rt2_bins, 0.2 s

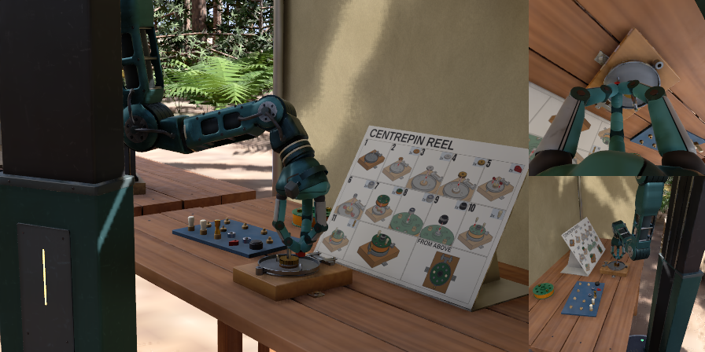R 87 -373 84, 0 0 -100, 32 95 0, 0, tips 0 -6 150, 9 5 151, -8 4 151. Base. Camera -1225 -934 477, 88 43 -18, 44 -90 1

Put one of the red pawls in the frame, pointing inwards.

0 127 125 119 128 128 128 255 128 128 128 128 128 128 128 128 128 128 128 128
